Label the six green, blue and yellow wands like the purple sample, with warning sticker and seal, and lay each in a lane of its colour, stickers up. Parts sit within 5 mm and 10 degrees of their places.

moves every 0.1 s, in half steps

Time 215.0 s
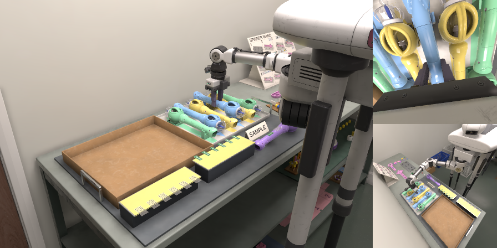C528 R534653586500600499573500568029e608596535

R500534498498500502510
R500518498500500500509
hold
R500500500
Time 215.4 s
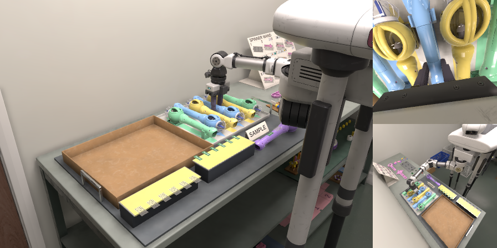C528 R534659586498600498573503568029e608599535

hold
hold
hold
hold
R500478502
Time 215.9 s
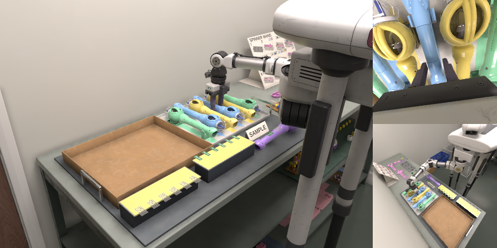C528 R534658586498600498573503568038e608599535

R500450502e502470500
R500422500
R496406500504504504500
R478412494520514522500e540472484
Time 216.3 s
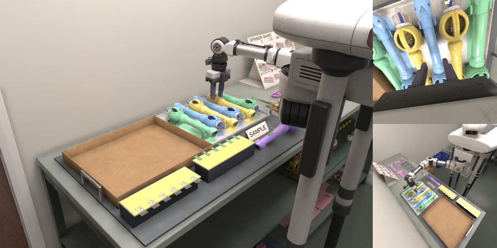C528 R533641586495600501575503566038e609592535

R460426490536522540500e568490471
R452436486548526548500e580510463
R448440486552526550500e572518463
R450442486554524546500e550520472
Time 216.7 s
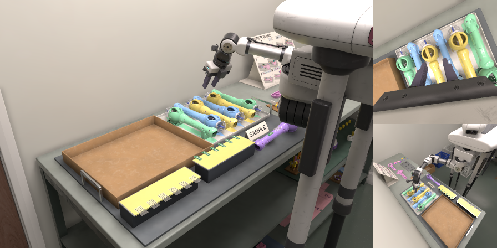C528 R523628584467586539584508553038e623592528

R458446486550522538500
R468456488540516528500
R478470494528510518500
R488484498516506510500
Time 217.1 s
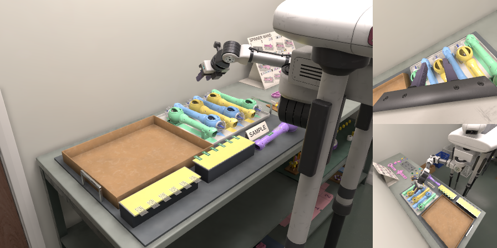C528 R517619582459565564588509547038e628596525

hold
R500500500
hold
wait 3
B499499501
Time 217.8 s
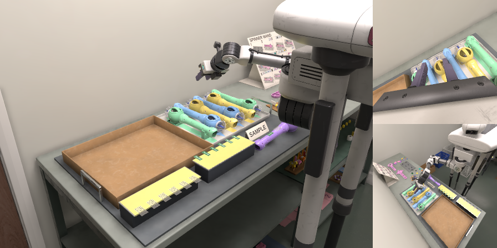C528 R516619582459564565588510546038e628596525

B498496504
B497492509
B495488514
B493484519
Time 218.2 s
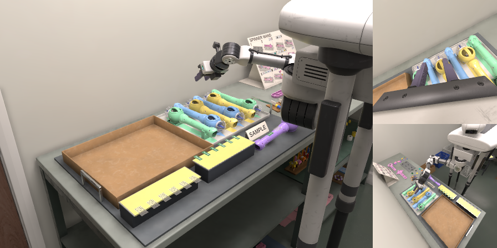C528 R515619580457564564587510549038e628596526

B491479524
B490475528
B489472532
B488469536
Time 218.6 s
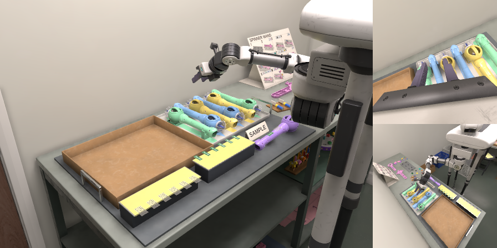C528 R511619574452564560582510556038e628596531

B487466539
B486463542
B485460545
B484458548
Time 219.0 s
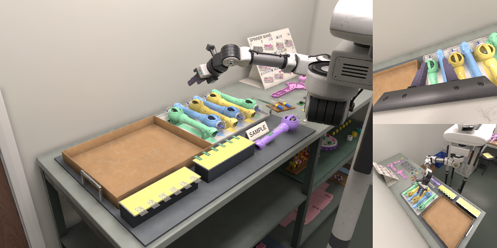C528 R506619566445564553574509566038e628596538

B484457549
B483455550
B483454552
B483454552
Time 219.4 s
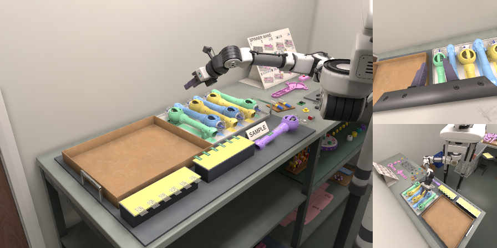C528 R502619556437564544563510577038e627596546

B483455552
B483455551
B484455551
B484457549
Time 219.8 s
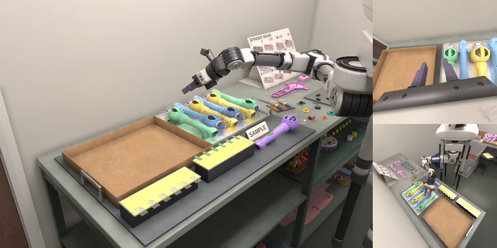C528 R499619545431564534551510586038e624596554

B484459547
B485461545
B486463542
B487466539
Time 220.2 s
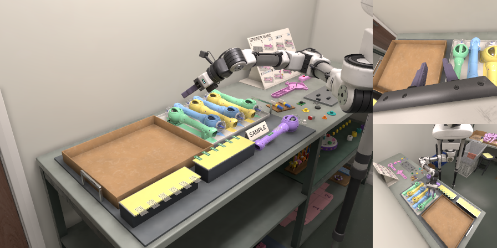C528 R498619535427564525539510591038e620596561

B488469536
B489472532
B490476527
B492480523
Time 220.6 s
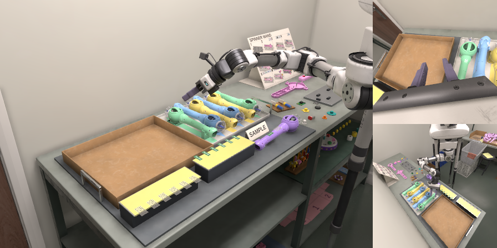C528 R498619528425564518531510595038e617596565

B493484519
B495488514
B497492509
hold
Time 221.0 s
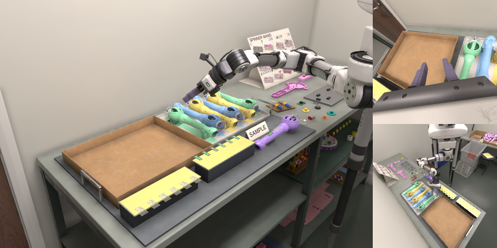C528 R499619526425564515527510596038e616596567

hold
hold
hold
hold
hold
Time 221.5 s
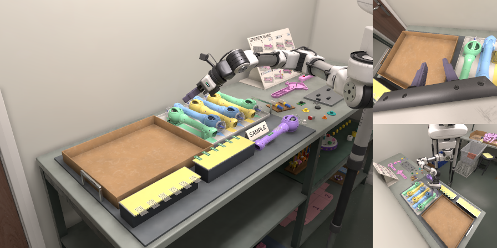C528 R498619525425564515527510596038e616596567

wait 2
R494496498500500502500
R482488492498500508500e488498496
R466480482496498514500e480496498
R452470472494496520500e476494494
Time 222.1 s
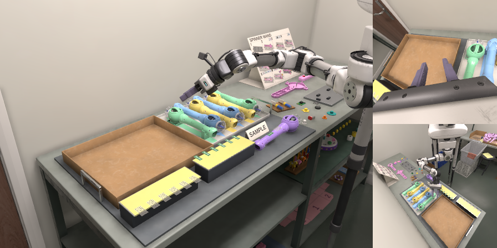C528 R495617524421560514526512596038e614596567

R440460462494494526500
R432448453492492532500e458490486
R426440437488488536500e454482484
R421428419488482540500e446486480
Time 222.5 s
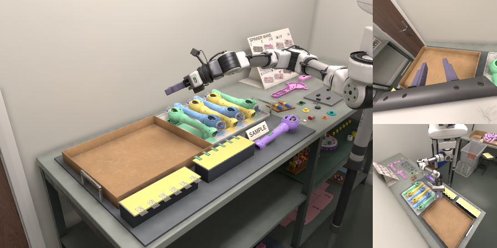C528 R480606514409542506517523596038e605594564

R423422399486476542500e440488474
R431420379484468542500e436486468
R441418356486460542500e432486463
R457420334488452538500e426484455
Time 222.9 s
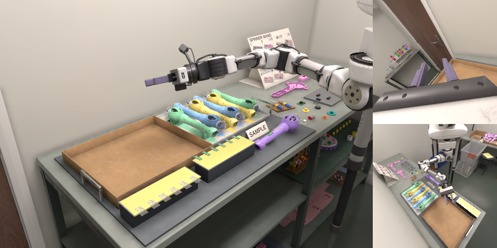C528 R465589489402512482487533594038e591591557

R479432316490444532500e426486449
R500448302496436526500e426486443
R520472292502430518500e425486435
R542496290510428510500e427482429
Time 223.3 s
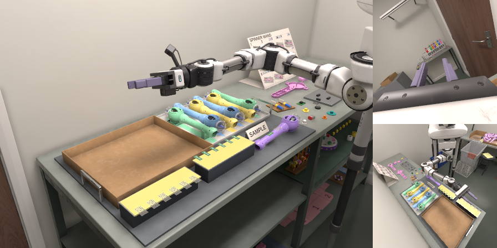C528 R462578454416495446447530579038e575587545

R560526298520428502500e429488423
R571554311530430494500e433482415
R575582333542436486500e439482410
R575598359552446482500e445480406
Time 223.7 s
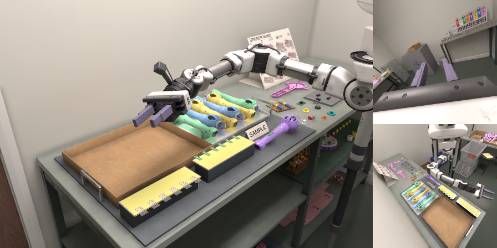C528 R476588407459512410412520543038e560583527

R567612393562458480500e453478406
R553618424568470479500e461476404
R536614452572484481500e467476402
R520602478574496487500e473478404
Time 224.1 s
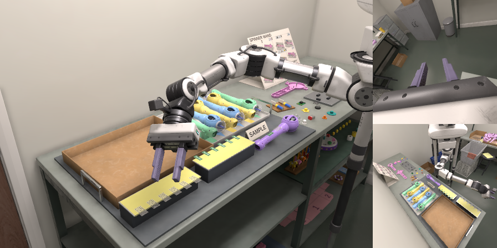C528 R487612389485558420406518531038e551579507

R504584500574508493500e481476408
R490562514572518497500e485482406
R480540524568526503500e491482410
R474518528560532510500e497482418
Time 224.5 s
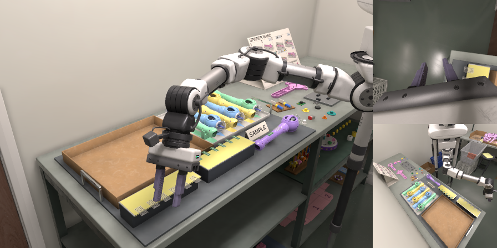C528 R486626391481590461411501546038e548575488

R474498530554534516500e501482424
R476484530546534520500e501486430
R478472526538534522500e506484440
R482468522532532522500e508490448
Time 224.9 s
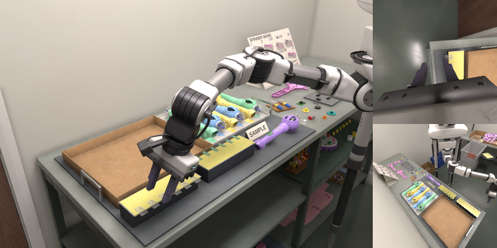C528 R481624397465594500427472563038e549572474

R486464518526530520500e508492452
R490466514520526518500e508494462
R494472512516520516500e506494470
R496480508510514510500e506496482
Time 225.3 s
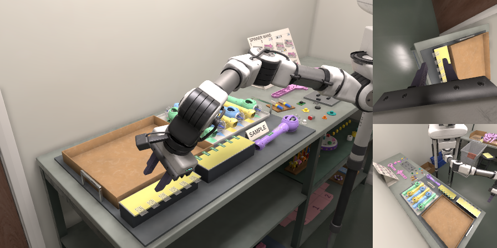C528 R479617400456587521443455569038e550571465

R498488504506508506500e504498488
hold
R500500500
hold
hold
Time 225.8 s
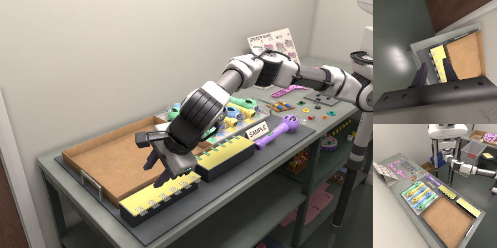C528 R479615401454585526449450570038e550570463

R500520502512502506486
R498542506528504514500
R498570510548506524500
R496588512560506530500
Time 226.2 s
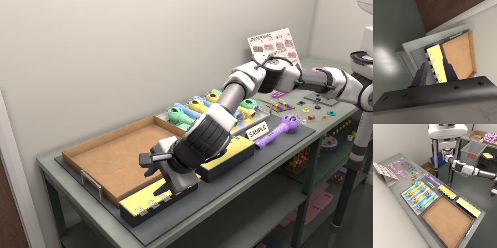C528 R478624402447573543456433560038e551574456

R496598508562504530500
R494598506552502526500
R490586512530500516500
R486566516512500506500
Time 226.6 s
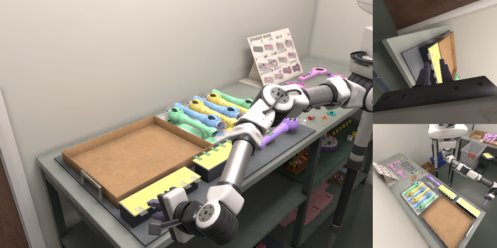C528 R477644404439543566471410532024e555591440

R488534514502500502500
R496512504
R498502502
hold
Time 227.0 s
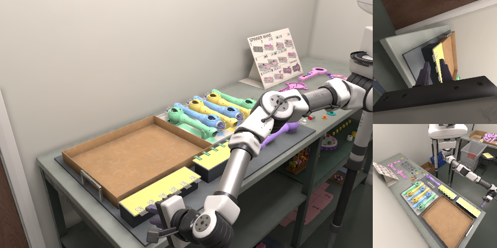C528 R475648406438542566471409531024e555594440

hold
hold
hold
R496504504508500508500
R490510508516500516500
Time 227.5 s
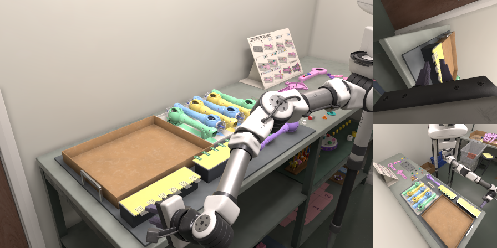C528 R475648406438541567472409530024e555595440

R484516512520500520500
R480512516522500522500
R480508518518498518500
R484504516510498510500
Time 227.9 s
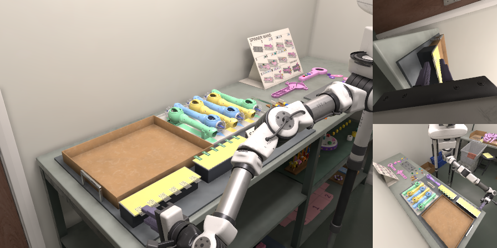C528 R471651409433520572487402515024e558603435

R490500512504500504500
hold
hold
R500500498500500500476
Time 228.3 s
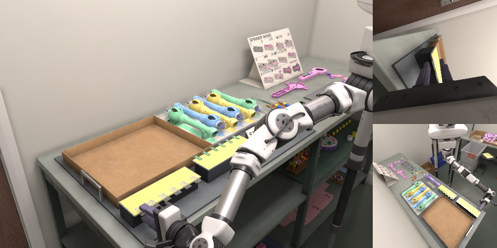C528 R470651411433517572488402513024e558604435

hold
hold
hold
hold
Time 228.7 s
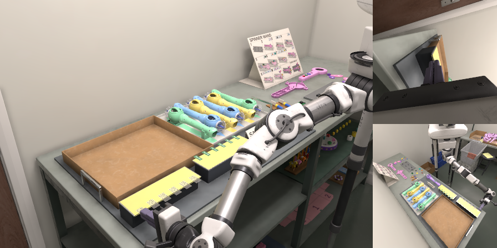C528 R470651411433517572488402513000e558604435

hold
hold
hold
hold
R498482502496500496500
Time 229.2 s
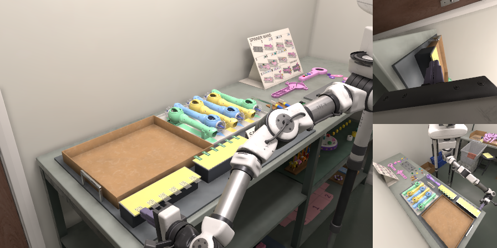C528 R470651411433517572489402513000e558604435

R496464504488500488500
R494448510472500472500
R494444514458500460500
R498438530462500464500
